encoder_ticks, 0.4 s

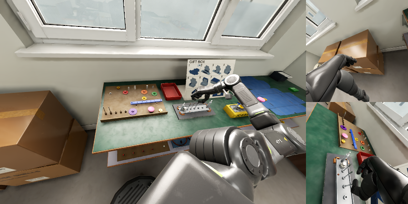R joints 126 128 -106 86 110 -77 -67, 209 -639 89, 7 3 -100, 91 40 8, 7, tips 18 30 109, 18 61 108, 6 43 74, -10 40 66, -21 39 60. L joints 111 66 -84 128 72 -83 63, 450 241 248, 0 0 -100, -100 0 0, 96, tips 15 12 123, 21 -106 124, 4 -106 125, -13 -107 122, -28 -104 102. Torso joints 196. Base. Head -46 41. Camera 120 -61 559, 42 -54 -73, -71 -70 10
3485,3508,837,3032,3305,1172,1288,7,18,30,109,18,61,108,6,43,74,-10,40,66,-21,39,60,3305,2800,1097,3507,2869,1098,2760,96,15,12,123,21,-106,124,4,-106,125,-13,-107,122,-28,-104,102,196,0,0,2048,1528,2518

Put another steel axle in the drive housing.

3480,3509,841,3062,3302,1182,1315,6,18,31,108,18,60,107,6,44,75,-10,40,66,-21,40,59,3305,2800,1097,3507,2868,1099,2760,96,15,12,123,21,-106,124,4,-106,125,-13,-107,122,-28,-104,102,196,0,0,2048,1528,2518
